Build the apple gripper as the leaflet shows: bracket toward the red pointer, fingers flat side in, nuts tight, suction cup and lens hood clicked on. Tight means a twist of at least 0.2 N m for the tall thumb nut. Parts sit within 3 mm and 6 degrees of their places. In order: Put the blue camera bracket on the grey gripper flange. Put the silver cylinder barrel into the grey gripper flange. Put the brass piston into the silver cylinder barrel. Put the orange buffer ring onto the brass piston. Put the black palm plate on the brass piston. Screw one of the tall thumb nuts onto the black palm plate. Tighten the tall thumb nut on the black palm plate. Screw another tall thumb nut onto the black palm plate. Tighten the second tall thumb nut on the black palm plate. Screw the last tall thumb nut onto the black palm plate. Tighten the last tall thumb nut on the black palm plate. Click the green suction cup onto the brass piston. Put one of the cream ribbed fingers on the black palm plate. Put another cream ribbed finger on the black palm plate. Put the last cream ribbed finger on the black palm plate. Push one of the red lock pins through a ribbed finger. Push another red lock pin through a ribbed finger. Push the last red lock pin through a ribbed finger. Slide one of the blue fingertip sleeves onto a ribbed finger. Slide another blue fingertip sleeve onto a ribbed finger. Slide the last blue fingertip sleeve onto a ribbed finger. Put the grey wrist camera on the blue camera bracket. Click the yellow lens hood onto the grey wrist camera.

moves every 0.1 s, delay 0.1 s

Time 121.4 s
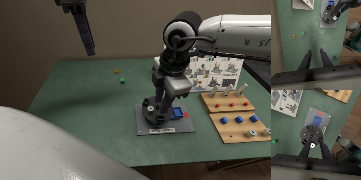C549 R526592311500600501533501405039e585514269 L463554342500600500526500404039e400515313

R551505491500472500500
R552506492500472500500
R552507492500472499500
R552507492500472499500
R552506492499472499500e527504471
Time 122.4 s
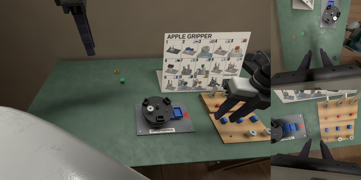C549 R584599303499600500599501483039e620523239 L463554342500600500526500404039e399515314

R551506492500472499500
R551508492500472500500
R550512492500473500500
R545517493500476499500e505506487
R529521496500484499500
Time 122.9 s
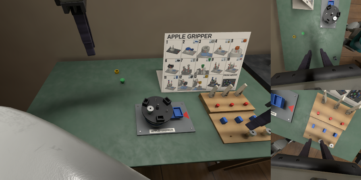C549 R612605298499600500594501535039e626528226 L463554342500600500526500404039e399515314

R513520499500492499500
R504513500
R501505500
R500500500
hold
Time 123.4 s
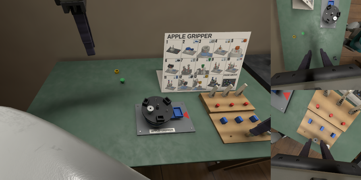C549 R618612298500600500589500545039e627531225 L463554342500600500526500404039e400515314

hold
hold
R499508500
R499515500
R499518500
R500515500
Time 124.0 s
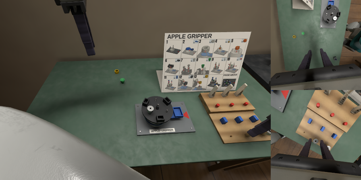C549 R618616298500600500589500545039e627532225 L463554342500600500526500404039e400515314

R500509500
hold
hold
hold
R500500500500500500461
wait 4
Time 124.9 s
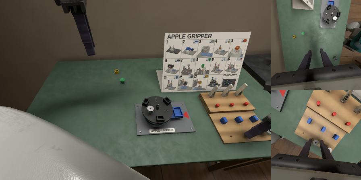C549 R618619298500600500589500545039e627534225 L463554342500600500526500404039e400515314

hold
hold
hold
R500494500
R500484500
R497476501500497500500
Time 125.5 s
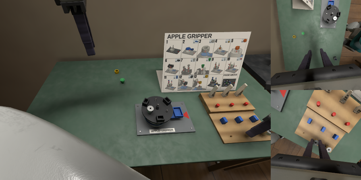C549 R618617298500600500589500545023e627534225 L463554342500600500526500404039e399515313

R490473503500491500500
R479475506500481500500
R467479510500469500500
R461484513499463500500e491490522
R459488514499461500500
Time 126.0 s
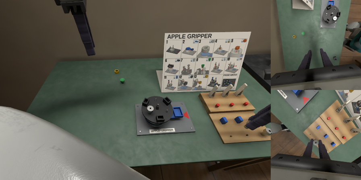C549 R606604301501600501567499574023e626529227 L463554342500600500526500404039e400515314

R458490514500461501500
R458491513500462501500
R459491513500461500500
R459491514500461500500
R458491514500462501500
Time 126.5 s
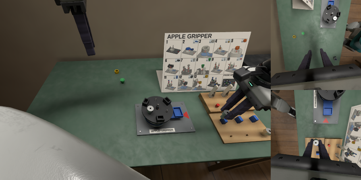C549 R583598309501600500498500600023e619526241 L463554342500600500526500404039e400515314

R459492513500462500500e480494526
R459491514501461500500
R459491514501461500500
R459491513500461500500
R459491514500461500500
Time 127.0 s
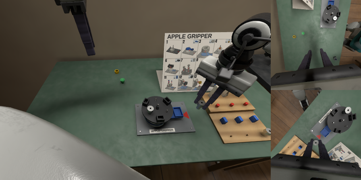C549 R560594316500600500431500572023e608524255 L463554342500600500526500404039e400514314

R459491514500461500500
R458491514501461501500
R458492513501461500500
R459493513501461500500
R461497513500463500500
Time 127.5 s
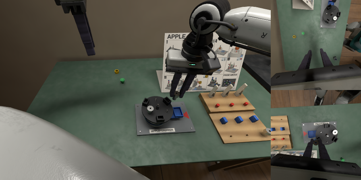C549 R537589323500600500400500505023e591523268 L463554342500600500526500404039e400514314

R463503513500466500500
R472510510501474500500
R486517505501486500500
R496516501
R500508500501499501500
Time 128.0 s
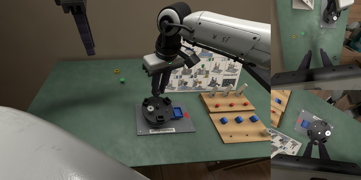C549 R523594328500600500409500460023e576526275 L463554342500600500526500404039e400515314

hold
R500500500500500500500
hold
hold
R501503500
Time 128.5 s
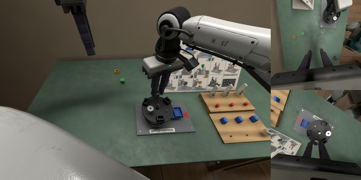C549 R523595328500600501409500459023e577527275 L463554342500600500526500404039e400515313

R501506501
R500506501499500500500
R500505500
R500503500
hold
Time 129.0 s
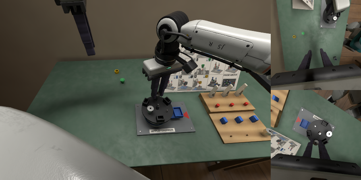C549 R523597328500600500409500459023e576529275 L463554342500600500526500404039e400515313

hold
R500503500
R500506500
R500506500
R500504500
R500503500
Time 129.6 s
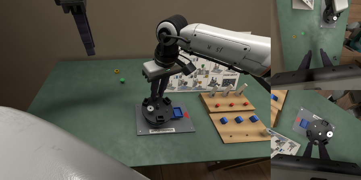C549 R523599328500600500409500459023e576530275 L463554342500600500526500404039e400515314

hold
hold
R500502500500522500500
R500502500500545500500
R501502500500553500500e500495500
R501502500500553500500
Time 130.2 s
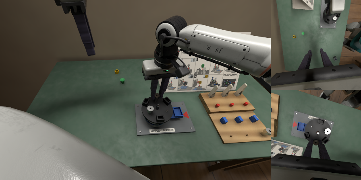C549 R523600328500600500400500491023e576530275 L463554342500600500526500404039e400515314

R501502500500553500500
R501502500500553500500
R501502500500554500500
R501502500500554500500
R501502500500553500500
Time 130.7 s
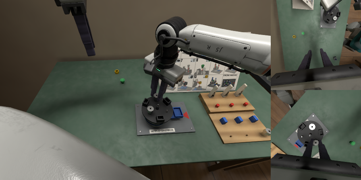C549 R523600328500600500440499580023e576528275 L463554342500600500526500404039e400515314

R501502500500553500500
R501502500500554500500
R501502499500554500500
R501502499500553500500
R501502499500553501500e501494499
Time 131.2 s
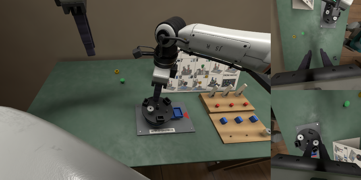C549 R523600328500600500536500593023e575526275 L463554342500600500526500404039e400515314

R501501499500554501500
R501501499500554500500
R501501499499553500500
R501501499499553500500
R501501499499553500500
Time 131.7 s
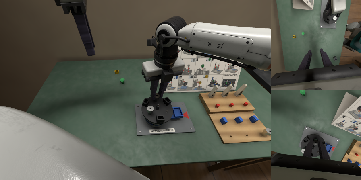C549 R523600329500600501598500519023e575523275 L463554342500600500526500404039e400515313

R501501499500553500500
R500501499500553500500
R500501499499553501500
R500501499500553501500
R500501499500553500500
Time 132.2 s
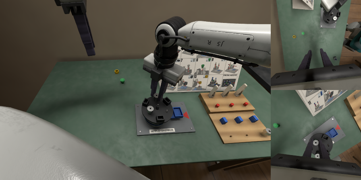C549 R523600329500600500568500427023e574521275 L463554342500600500526500404039e400515314

R500501499500553500500e497490498
R500501499500553500500
R500501499500552500500
R500501499500549501500
R500501500500530500500
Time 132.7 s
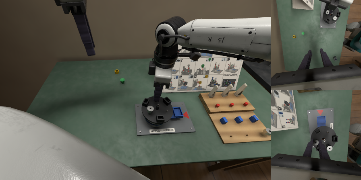C549 R523600328500600500474500403023e572516274 L463554342500600500526500404039e400515314

R500501500500510500500
hold
hold
R500501500500500500515
R500501500500500500510
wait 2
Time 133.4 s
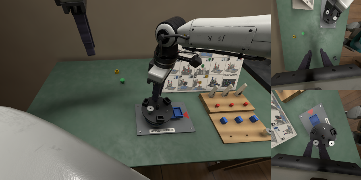C549 R523600328500600500448500414023e572515274 L463554342500600500526500404039e400515314

hold
hold
R500500500500495500500
R500500500500476500500
R500500500500456500500
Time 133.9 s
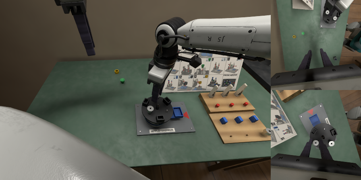C549 R523600328500600500451500413033e572515274 L463554342500600500526500404039e400515314

R500500500500447500500
R500499500500445500500
R500500500500445500500
R500500500500445500500
R500500500500445500500
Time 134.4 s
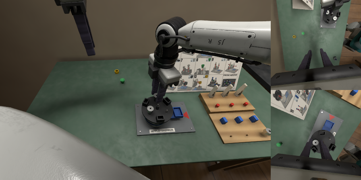C549 R523600328500600500543500410033e574519274 L463554342500600500526500404039e400515314

R500500500500445500500
R500500501500445500500
R501500500500445500500
R500500500500444500500
R500500500500444500500
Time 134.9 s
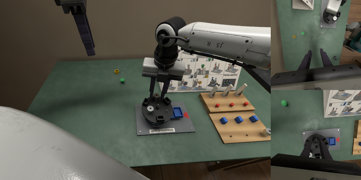C549 R523600328500600500600500493033e575523275 L463554342500600500526500404039e400515313

R500501500500445500500
R500500500500445500500
R500500500500445500500
R500500500500445500500
R500500500500445500500
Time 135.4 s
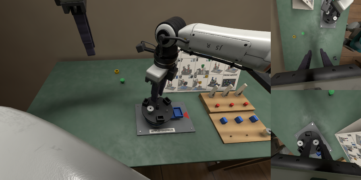C549 R523600328500600500555500584033e575526275 L463554342500600500526500404039e400515314

R500500500500445500500
R500500500499445500500
R500500500499445500500
R499500500500445500500
R500500500500445500500
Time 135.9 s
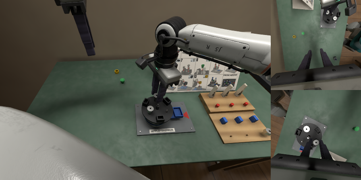C549 R523600328500600500454500589033e576528275 L463554342500600500526500404039e400515314

R500500500500445500500
R500500500500445500500
R500500500500445500500
R500500500500449500500
R500501500500468500500
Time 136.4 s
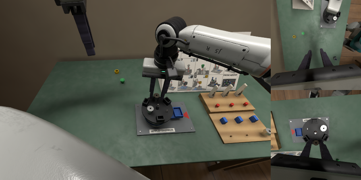C549 R523600328500600500400500504033e576530275 L463554342500600500526500404039e400515314

hold
R500500500
R500500500500500500500
hold
hold
R500500500500500500467
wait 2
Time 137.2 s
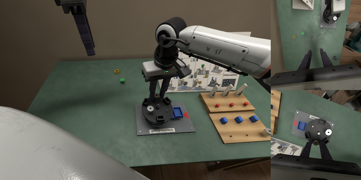C549 R523600328500600500403500475033e576530275 L463554342500600500526500404039e400515314

hold
hold
hold
R501500500500504500500
R501500500500522500500
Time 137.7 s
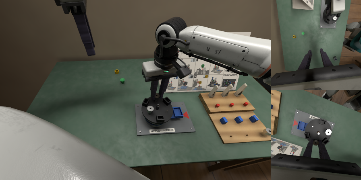C549 R523600328500600500403500476023e576530275 L463554342500600500526500404039e400515314

R501500500500541500500
R501500500500550500500e499493500
R501500500500552500500
R501500500500552500500
R501500500500552500500
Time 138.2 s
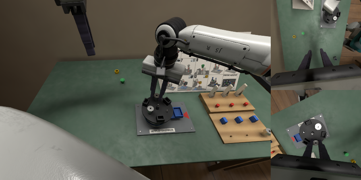C549 R523600328500600500415500553023e576528275 L463554342500600500526500404039e400515314

R501500500500552500500
R501500500500551500500
R501500500500551500500
R502500500500552500500
R502500499500552500500
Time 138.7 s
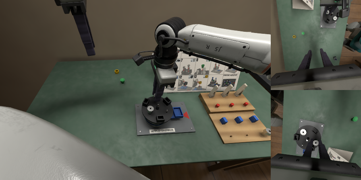C549 R523600328500600500487500599023e575527275 L463554342500600500526500404039e400515313

R502500499500552500500
R502500499500552500500
R501500499500552500500
R501500499500552500500
R501500499500552500500
